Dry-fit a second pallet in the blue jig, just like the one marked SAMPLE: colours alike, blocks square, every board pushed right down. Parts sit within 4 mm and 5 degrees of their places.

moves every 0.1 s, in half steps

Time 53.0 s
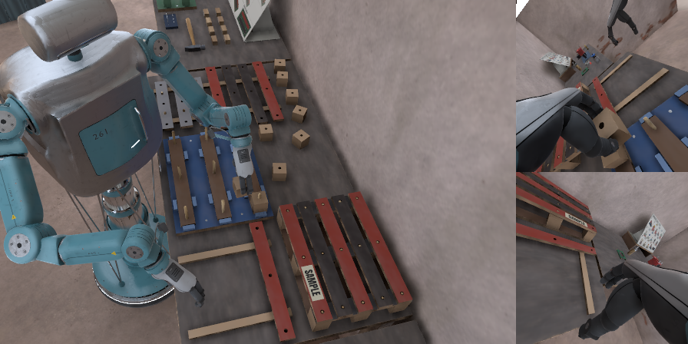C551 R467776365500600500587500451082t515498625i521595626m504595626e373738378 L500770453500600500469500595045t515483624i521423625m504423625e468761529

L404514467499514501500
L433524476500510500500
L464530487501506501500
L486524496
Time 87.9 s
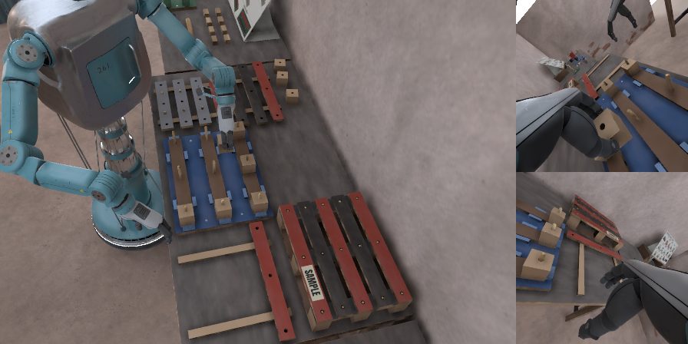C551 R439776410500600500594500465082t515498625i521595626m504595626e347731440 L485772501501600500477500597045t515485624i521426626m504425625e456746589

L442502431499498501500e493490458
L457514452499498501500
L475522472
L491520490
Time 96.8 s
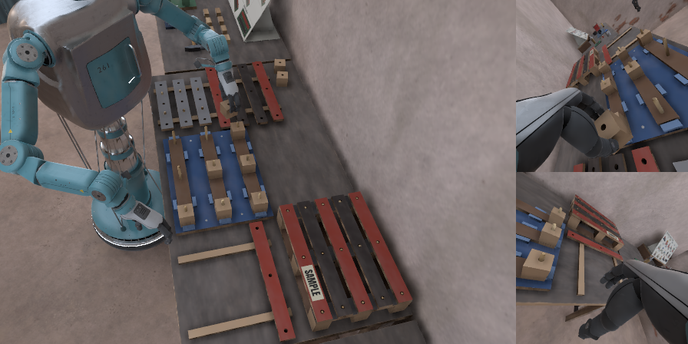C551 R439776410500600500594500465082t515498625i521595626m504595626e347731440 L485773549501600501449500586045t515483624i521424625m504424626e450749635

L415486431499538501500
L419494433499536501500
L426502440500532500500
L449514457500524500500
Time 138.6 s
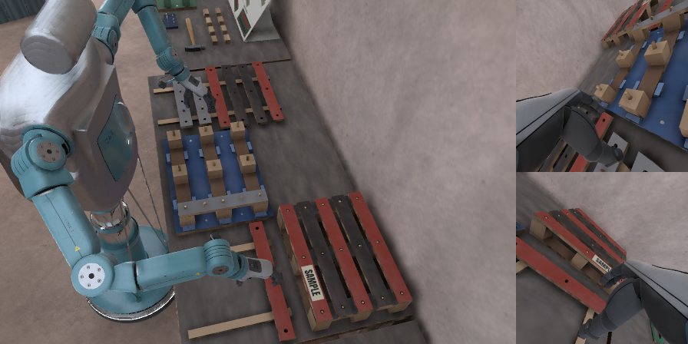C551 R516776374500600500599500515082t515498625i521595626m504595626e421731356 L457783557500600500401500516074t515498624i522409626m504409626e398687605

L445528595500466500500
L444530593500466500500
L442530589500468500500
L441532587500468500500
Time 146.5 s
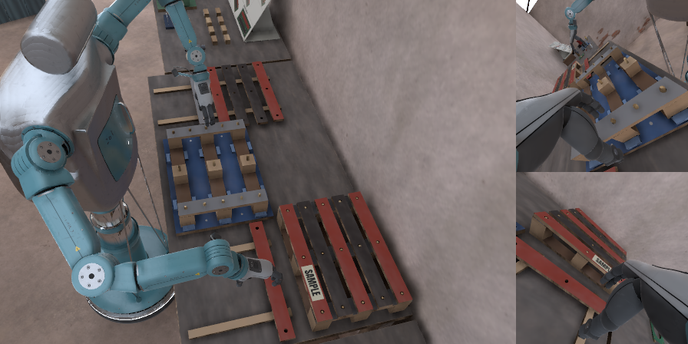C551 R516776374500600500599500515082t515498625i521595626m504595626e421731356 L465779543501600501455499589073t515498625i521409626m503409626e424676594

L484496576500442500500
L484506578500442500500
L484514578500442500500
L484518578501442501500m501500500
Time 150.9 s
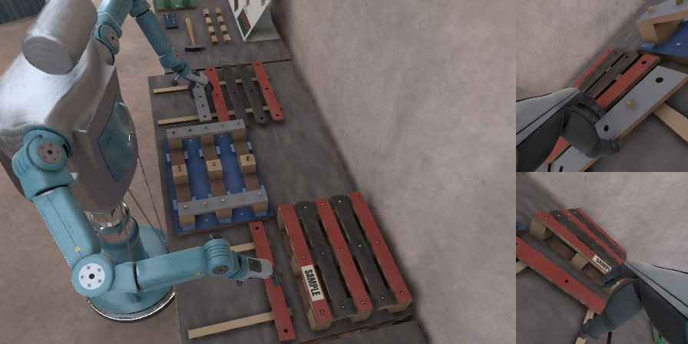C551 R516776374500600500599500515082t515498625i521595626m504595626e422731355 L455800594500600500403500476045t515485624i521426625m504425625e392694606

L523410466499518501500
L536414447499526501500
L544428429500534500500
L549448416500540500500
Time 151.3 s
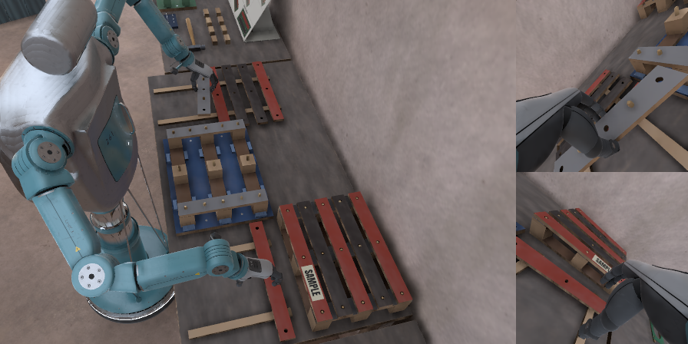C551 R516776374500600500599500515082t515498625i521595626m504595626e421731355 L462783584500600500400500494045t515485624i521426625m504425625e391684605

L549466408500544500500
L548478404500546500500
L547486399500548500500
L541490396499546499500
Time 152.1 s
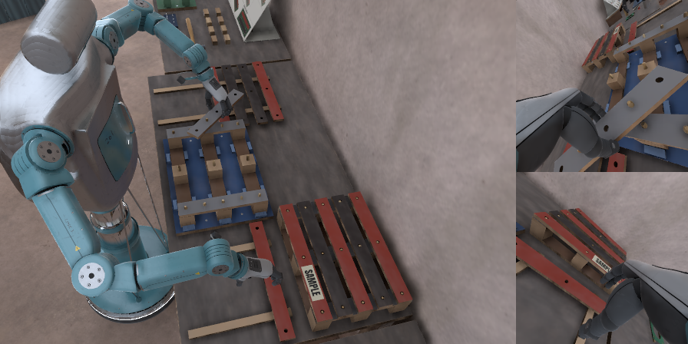C551 R516776374500600500599500515082t515498625i521595626m504595626e421731356 L478776541499600500418500557045t515485624i521426625m504426625e404718601

L515496388500548500500
L509496387500548500500
L505496388499546499500
L498498389499546499500
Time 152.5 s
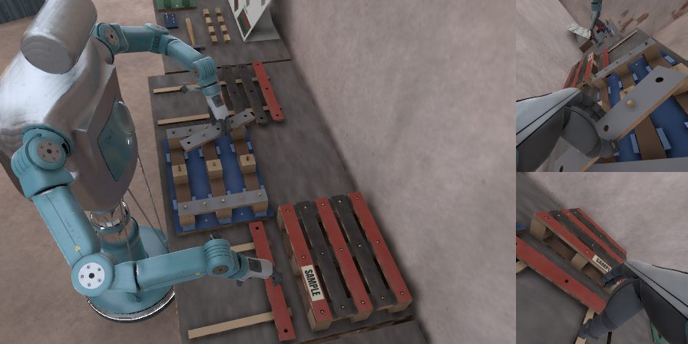C551 R516776374500600500599500515082t515498625i521595626m504595626e421731356 L480775517500600500442500582045t515485624i521426625m504425625e418733589

L494502391500546500500
L490510396500544500500
L491520412500536500500
L492530443499524499500
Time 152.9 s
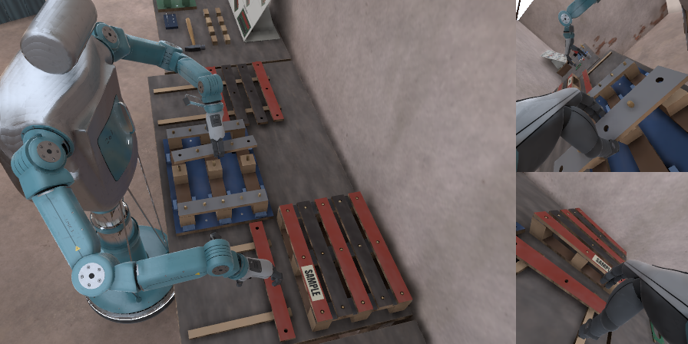C551 R516776374500600500599500515082t515498625i521595626m504595626e421731356 L478777495500600500470500595045t515485624i521426625m504425625e431741575

L495530470499512499500
L496520490
L500508497
L500502500500500500500
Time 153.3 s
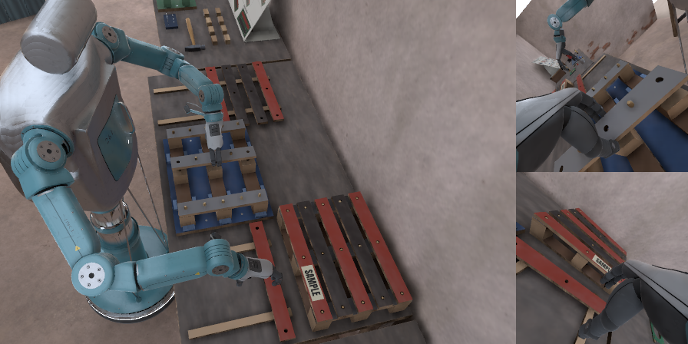C551 R516776374500600500599500515082t515498625i521595626m504595626e421731356 L477782491500600500475500597045t515485624i521426625m504425625e431743572

L500500500
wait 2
L500500500
L500504500501502499500
L500508500
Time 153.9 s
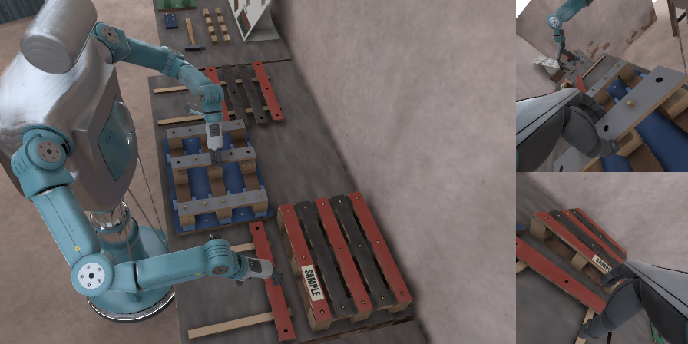C551 R516776374500600500599500515082t515498625i521595626m504595626e421731356 L477782491501600500476500597045t515485624i521426625m504425625e431743572

L500510500
L499510499
L499512499
L500512500
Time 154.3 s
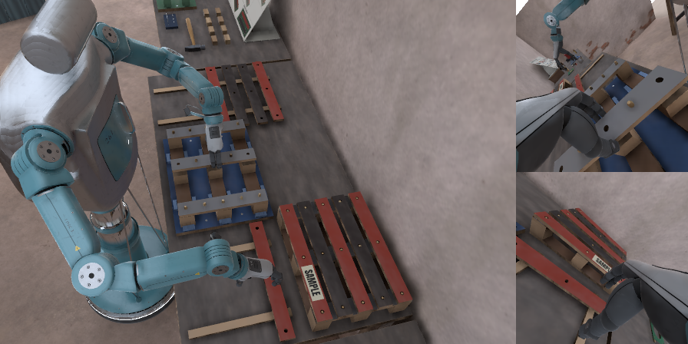C551 R516776374500600500599500515082t515498625i521595626m504595626e421731356 L477784491501600501476500597045t515485624i521426625m504425625e431744571

L500512500
L500510500
L500510500
L500510500
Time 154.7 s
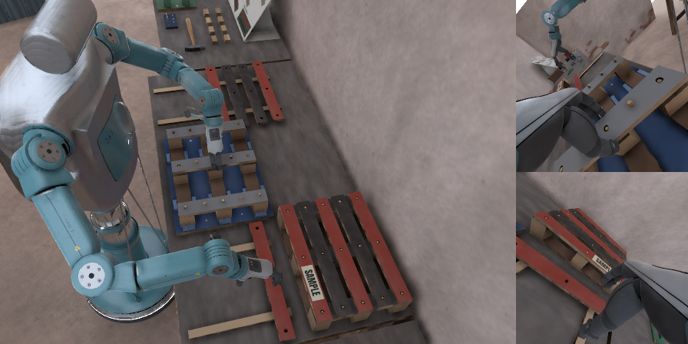C551 R516776374500600500599500515082t515498625i521595626m504595626e421731356 L477787491501600501476500597045t515485624i521426625m504425625e430744571

L500512500
L500512500
L500512500
L500508500
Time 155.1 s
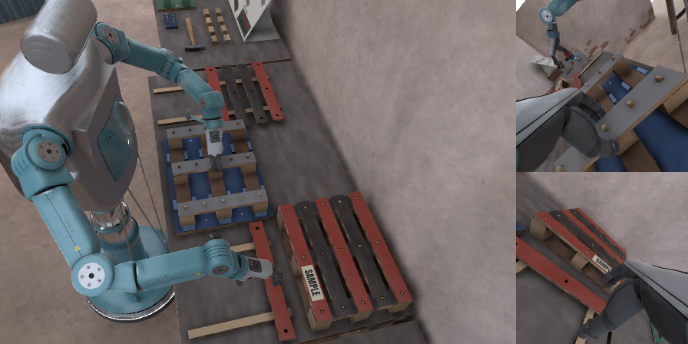C551 R516776374500600500599500515082t515498625i521595626m504595626e421731356 L477790491501600501476499597045t515485624i521426625m504425625e430745571

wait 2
Lt500491499i500506499m500504499
L500500500t500500501i500501500m500501500
Lt500501500i500499500m500499500
L500496500t500501500i500498500m500498500
L499488501t500501500i500497500m500497500
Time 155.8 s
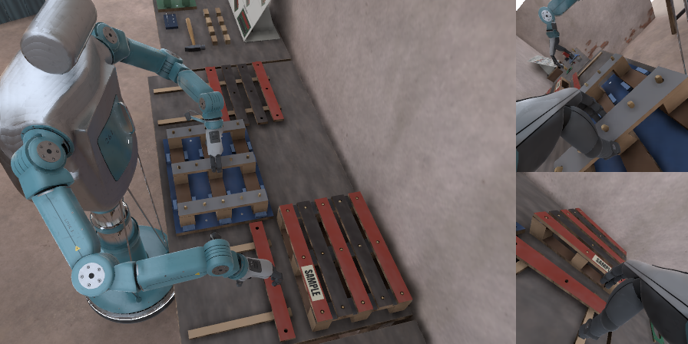C551 R516776374500600500599500515082t515498625i521595626m504595626e421731356 L477790491501600501476499597049t515488625i521424626m504424626e430745571

L499478501t500502500i500497500m500497500
L498466504500498500500t500507500i500491500m500491500
L495460512501494501500t500508500i500489500m500489500
L485464537501484501500t500505500
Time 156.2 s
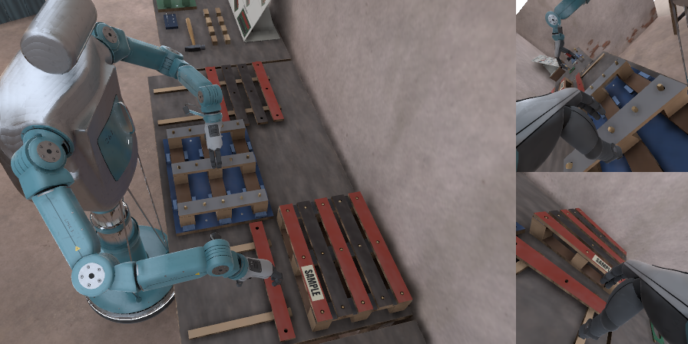C551 R516776374500600500599500515082t515498625i521595626m504595626e421731356 L476782493501600501473499596066t515495625i521414626m504414626e430743573

L474470564500474500500
L465482587500464500500
L465492599500458500500
L467498604500456500500
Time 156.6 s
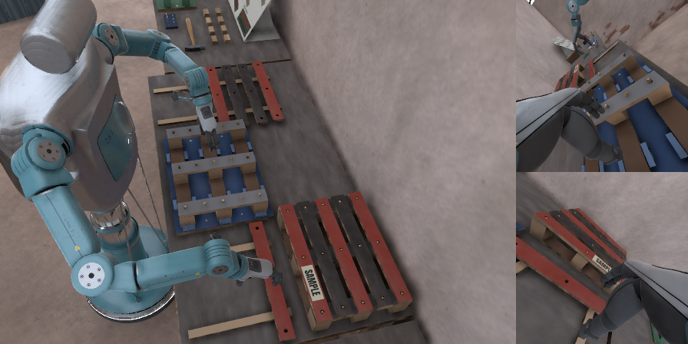C551 R516776374500600500599500515082t515498625i521595626m504595626e421731356 L470779512501600501448499586069t515495625i521412626m504411626e418736588

L471500606500456500500
L475500608500456500500
L479500609500458500500
L484504608501458501500
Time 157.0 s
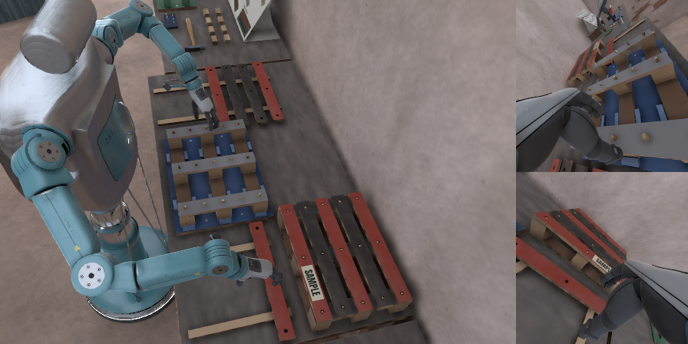C551 R516776374500600500599500515082t515498625i521595626m504595626e421731356 L465779532501600501427500568069t515495625i521412626m504411626e402717602

L488506607501456501500
L494512607500456500500
L498516609500458500500
L502520608499458501500
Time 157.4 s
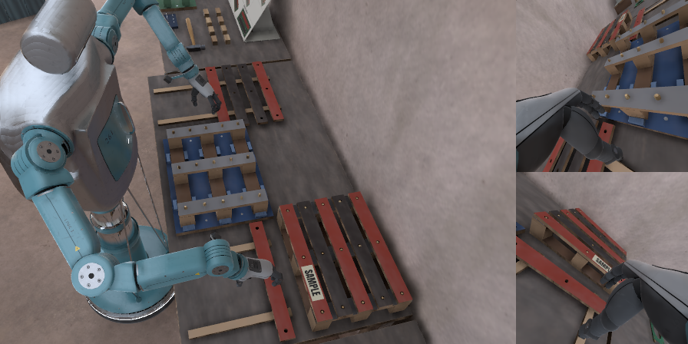C551 R516776374500600500599500515082t515498625i521595626m504595626e421731356 L464782557500600501408499539069t515495625i521412626m504411626e398692606

L507524607500456500500
L509528607500456500500
L514528606500458500500
L518528604500458500500
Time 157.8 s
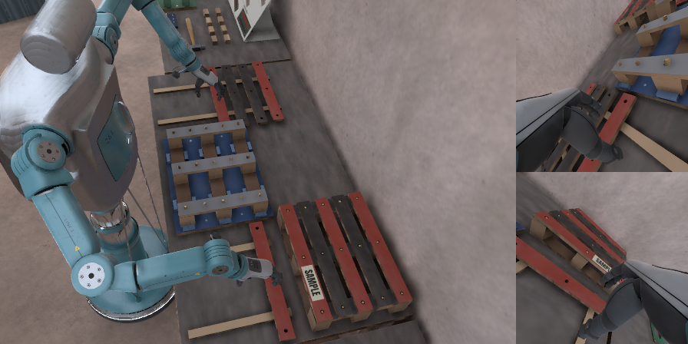C551 R516776374500600500599500515082t515498625i521595626m504595626e421731356 L466787580499600500400499509069t515495625i521412626m504411626e396688605

L522530603500458500500
L524532599501458499500
L524534591501462499500
L520534565500472500500
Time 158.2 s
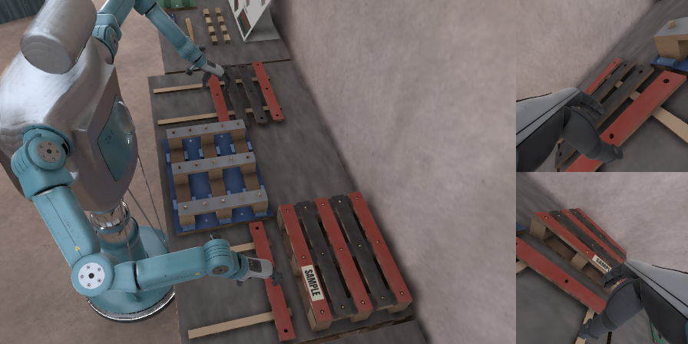C551 R516776374500600500599500515082t515498625i521595626m504595626e421731356 L471793598500600500401500483069t515495625i521412626m504411626e397695606

L513532539500484500500
L506522516
L504508504503498500500
hold
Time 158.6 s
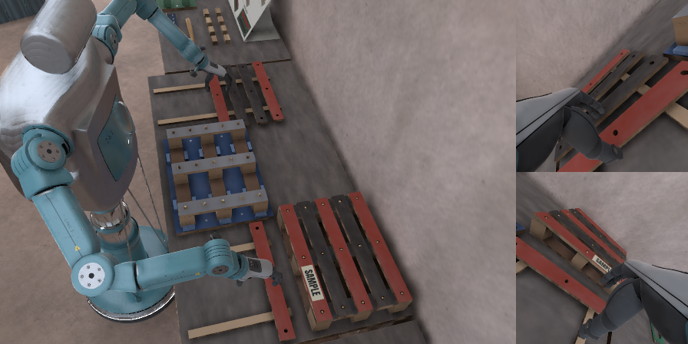C551 R516776374500600500599500515082t515498625i521595626m504595626e421731356 L473798603499600500403500476069t515495625i521412626m504411626e397700606

hold
L500526500t500499500i500502500m500503500
L499550499499500499500t500494500i500508500m500508500
L499546499t500490500i500511500m500512500
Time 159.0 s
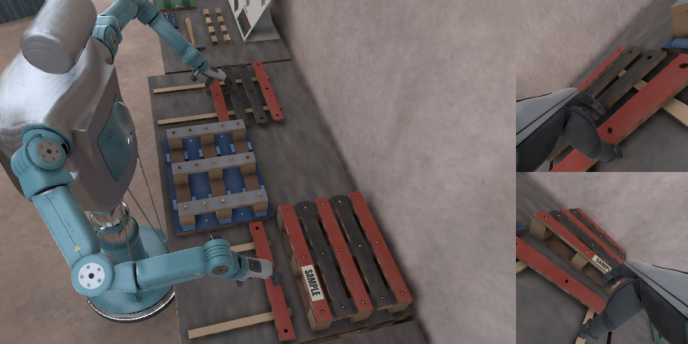C551 R516776374500600500599500515082t515498625i521595626m504595626e421731356 L473804603500600500403500476061t515492625i521417626m504417626e398705605

L500524500t500490500i500512500m500512500
Lt500491500i500511500m500511500
L500502500t500491500i500505500m500506500
Lt500501500i500501500m500501500
Lt501492498i500506498m500503498
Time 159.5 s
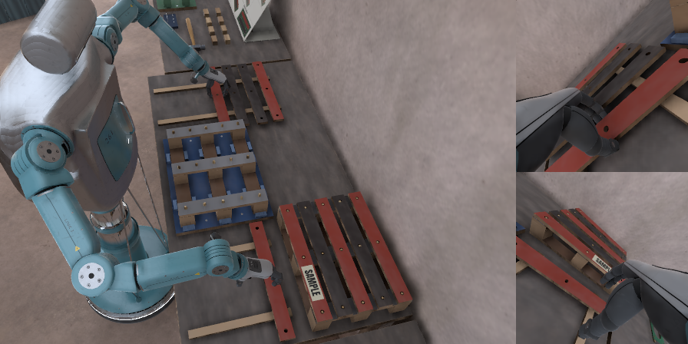C551 R516776374500600500599500515082t515498625i521595626m504595626e421731356 L473806603500600500403500476043t515485625i521427626m504427626e398707605

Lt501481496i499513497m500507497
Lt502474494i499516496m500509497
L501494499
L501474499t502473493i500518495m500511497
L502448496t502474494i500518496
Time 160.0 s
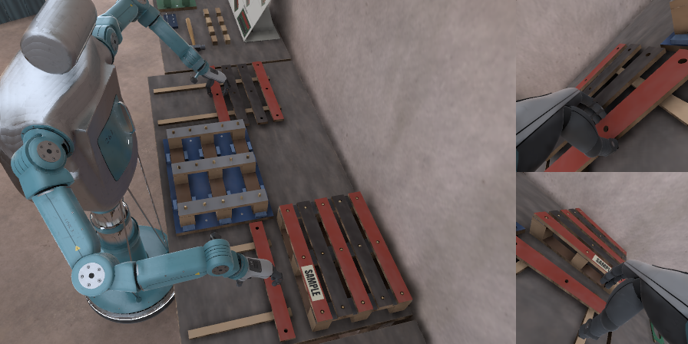C551 R516776374500600500599500515082t515498625i521595626m504595626e421731356 L473804603500600500403500476039t515482624i521428625m504428625e398706605

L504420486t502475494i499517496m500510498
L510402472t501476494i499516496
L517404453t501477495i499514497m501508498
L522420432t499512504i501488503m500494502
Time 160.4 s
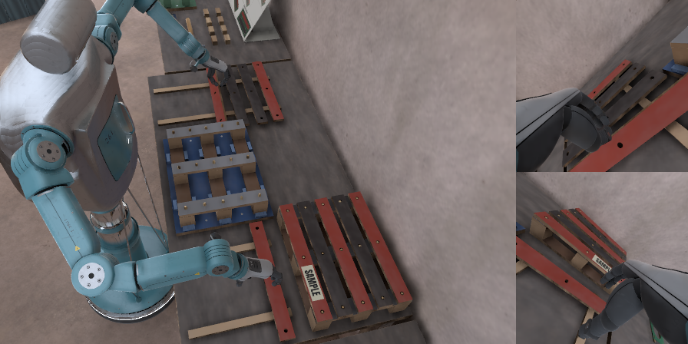C551 R516776374500600500599500515082t515498625i521595626m504595626e421731356 L475786597500600500403500476005t516461619i520444622m504437623e397692606

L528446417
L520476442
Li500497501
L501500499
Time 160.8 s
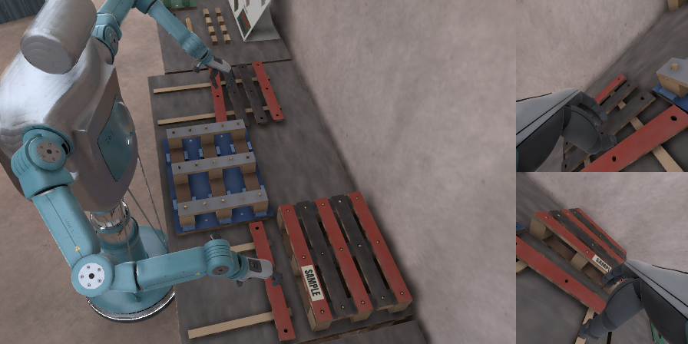C551 R516776374500600500599500515082t515498625i521595626m504595626e421731356 L479779586500600500403500476031t515476625i521430625m504430625e397694606

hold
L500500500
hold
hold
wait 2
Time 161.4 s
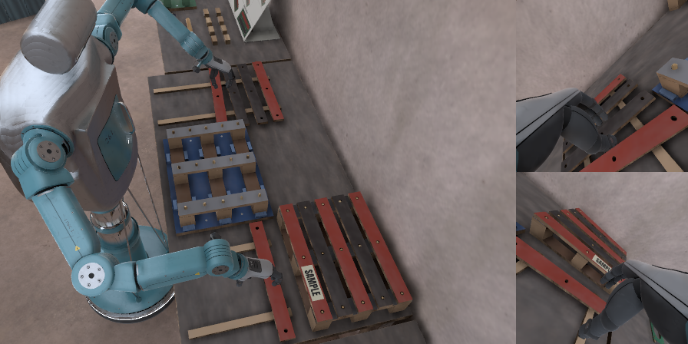C551 R516776374500600500599500515082t515498625i521595626m504595626e421731356 L479779586500600500403500476032t515477625i521430626m504430625e397694606

L500504503t500499500i500501500m500501500
L493520517500502500500t500505500i500495500m500495500
L485540535500506500500t500511500i500489500m500489500
L480562555500508500500t500516500i500484500m500484500
